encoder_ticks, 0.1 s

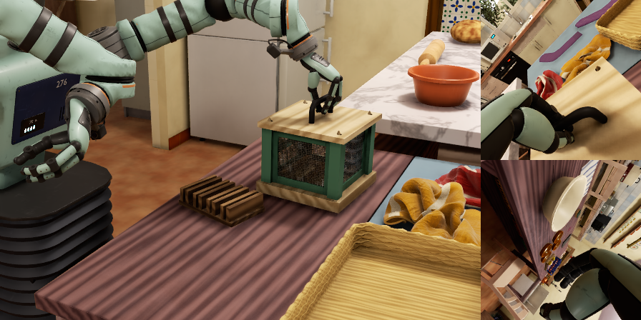R joints 160 58 -147 114 -143 129 -172, 476 -375 240, -49 -80 -34, 87 -48 -12, 33, tips 12 16 104, 18 62 105, 3 62 105. L joints 122 70 -94 87 106 -79 79, 665 252 180, -5 0 -100, -98 -17 5, 0, tips 12 -33 104, 17 -44 106, 3 -43 104. Torso joints 130. Base. Camera 1099 -942 564, -43 82 -37, 89 47 0
3872,2707,377,3342,427,3516,95,33,12,16,104,18,62,105,3,62,105,3434,2843,973,3037,3257,1144,2943,0,12,-33,104,17,-44,106,3,-43,104,130,0,0,2048

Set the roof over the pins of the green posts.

3872,2708,376,3342,427,3516,95,33,13,17,105,18,61,105,3,62,106,3434,2843,974,3037,3257,1143,2943,4,12,-28,104,16,-49,106,3,-47,104,130,0,0,2048
